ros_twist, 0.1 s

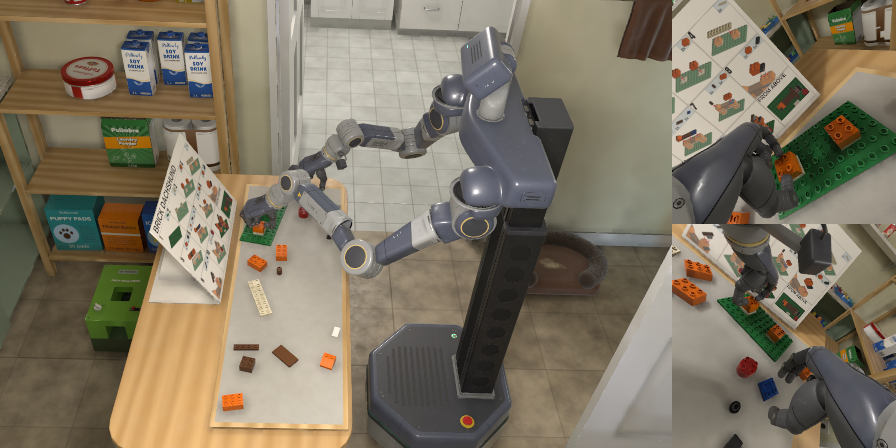R 480 -206 918, 1 0 -100, 100 4 1, 42, tips 15 18 124, 23 76 126, 6 75 125, -10 40 66, -21 39 60. L 626 -55 896, 0 0 -100, -98 21 0, 16, tips 16 -25 107, 17 -67 107, 7 -45 63, -10 -43 56, -22 -41 51. Base. Camera 439 1408 2253, -2 -74 -67, -100 -1 4

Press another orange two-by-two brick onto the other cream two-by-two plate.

right_twist: {linear: {x: 0.000, y: 0.000, z: 0.000}, angular: {x: 0.00, y: 0.00, z: 0.00}}
right_gripper: {position: 0.042}
right_thumb: {thumb_x: 0.000, thumb_y: 0.000, thumb_z: 0.000}
right_index: {index_x: 0.000, index_y: 0.000, index_z: 0.000}
right_middle: {middle_x: 0.000, middle_y: 0.000, middle_z: 0.000}
right_ring: {ring_x: 0.000, ring_y: 0.000, ring_z: 0.000}
right_little: {little_x: 0.000, little_y: 0.000, little_z: 0.000}
left_twist: {linear: {x: -0.001, y: -0.003, z: -0.038}, angular: {x: 0.00, y: 0.00, z: 0.00}}
left_gripper: {position: 0.001}
left_thumb: {thumb_x: 0.000, thumb_y: 0.000, thumb_z: 0.000}
left_index: {index_x: 0.000, index_y: 0.000, index_z: 0.000}
left_middle: {middle_x: 0.000, middle_y: 0.000, middle_z: 0.000}
left_ring: {ring_x: 0.000, ring_y: 0.000, ring_z: 0.000}
left_little: {little_x: 0.000, little_y: 0.000, little_z: 0.000}
cmd_vel: {linear: {x: 0.000, y: 0.000}, angular: {z: 0.00}}
